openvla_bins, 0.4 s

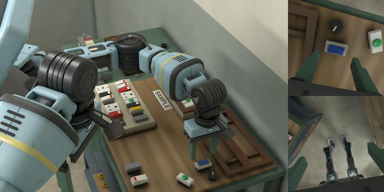R -114 133 778, 2 79 61, -34 58 -74, 110. L 169 163 1201, 1 80 60, -93 23 -30, 56. Base. Camera 934, -2 -80 -60

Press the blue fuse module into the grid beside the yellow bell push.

128 128 128 128 128 128 255 131 130 125 129 129 128 129 128 128 128
